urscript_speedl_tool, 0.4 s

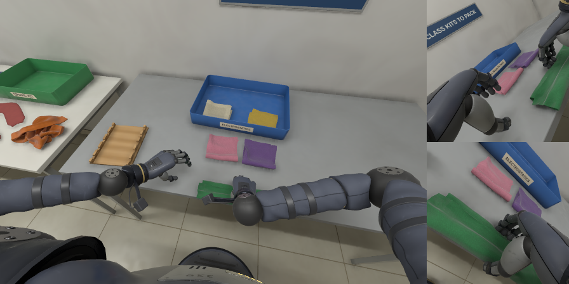R 84 622 235, 0 100 1, 15 -1 99, 63, tips 15 7 125, 21 86 125, 4 86 126, -13 81 122, -28 82 109. L -116 553 300, 39 88 26, -65 46 -60, 54, tips 14 -12 124, 21 -81 125, 4 -82 125, -13 -82 122, -28 -84 109. Base. Head 10 52. Camera 640, 0 79 61, 100 0 0

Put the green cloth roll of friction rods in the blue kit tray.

speedl(in_tool([0.000, 0.004, 0.000, 0.00, 0.00, 0.00]), a=5) # right
rq_move(92) # right
set_thumb([0.000, 0.000, 0.000]) # right
set_index([0.000, 0.000, 0.000]) # right
set_middle([0.000, 0.000, 0.000]) # right
set_ring([0.000, 0.000, 0.000]) # right
set_little([0.000, 0.000, 0.000]) # right
speedl(in_tool([0.104, 0.055, 0.005, 0.36, -0.19, -0.49]), a=5) # left
rq_move(105) # left
set_thumb([0.002, 0.003, 0.000]) # left
set_index([0.000, -0.003, 0.000]) # left
set_middle([0.000, -0.003, 0.000]) # left
set_ring([0.000, -0.003, 0.000]) # left
set_little([0.000, -0.002, 0.000]) # left
set_base([0.000, 0.000, 0.000])
set_head([0.00, 0.00])
